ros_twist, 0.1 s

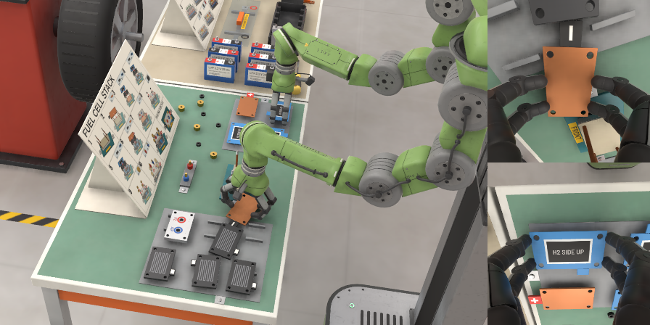R 470 -348 20, 0 0 -100, 1 100 0, 92, tips 18 -54 147, 18 54 147, -18 54 147, -18 -54 147. L 516 79 11, 8 -5 -100, 94 -33 9, 49, tips 19 33 133, 18 -32 132, -18 -32 132, -18 32 132. Base. Camera 401 1306 1296, 8 -73 -67, -99 -15 5

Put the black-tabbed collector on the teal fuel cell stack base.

right_twist: {linear: {x: 0.000, y: 0.000, z: 0.000}, angular: {x: 0.00, y: 0.00, z: 0.00}}
right_gripper: {position: 0.077}
right_thumb: {thumb_x: 0.000, thumb_y: 0.000, thumb_z: 0.000}
right_index: {index_x: 0.000, index_y: 0.000, index_z: 0.000}
right_middle: {middle_x: 0.000, middle_y: 0.000, middle_z: 0.000}
right_ring: {ring_x: 0.000, ring_y: 0.000, ring_z: 0.000}
left_twist: {linear: {x: -0.005, y: 0.005, z: 0.032}, angular: {x: 0.00, y: 0.00, z: 0.00}}
left_gripper: {position: 0.034}
left_thumb: {thumb_x: 0.000, thumb_y: -0.010, thumb_z: -0.005}
left_index: {index_x: 0.000, index_y: 0.010, index_z: -0.005}
left_middle: {middle_x: 0.000, middle_y: 0.015, middle_z: -0.005}
left_ring: {ring_x: 0.000, ring_y: -0.015, ring_z: -0.005}
cmd_vel: {linear: {x: 0.000, y: 0.000}, angular: {z: 0.00}}
